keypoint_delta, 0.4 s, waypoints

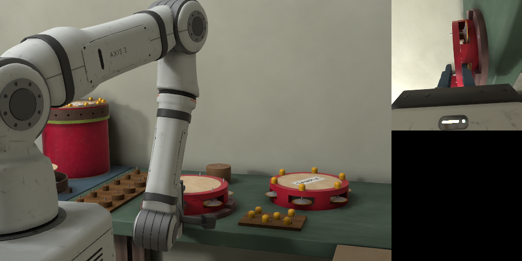R -42 341 1196, 17 0 98, 0 100 0, 21. Base. Camera 397, 0 16 99, 100 2 0

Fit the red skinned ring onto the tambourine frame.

R498503498502503500503494501 B500500500
